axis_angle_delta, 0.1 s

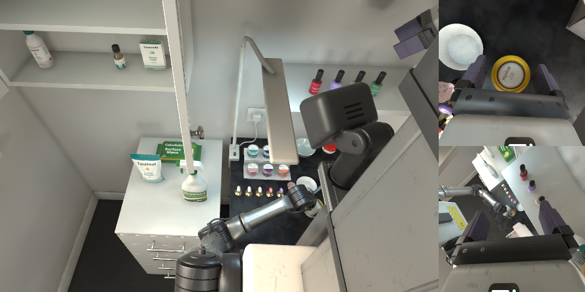R 558 -235 684, 17 62 -76, 91 -40 -12, 94. L 418 -180 57, 26 -59 -77, -92 -40 0, 87. Camera -86 199 1059, 61 2 -79, 4 -100 1

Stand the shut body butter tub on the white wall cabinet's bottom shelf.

right position: 0.0 0.0 0.0
left position: 0.0 0.1 -0.5; rotation: -0.93 -0.38 0.00 8.7
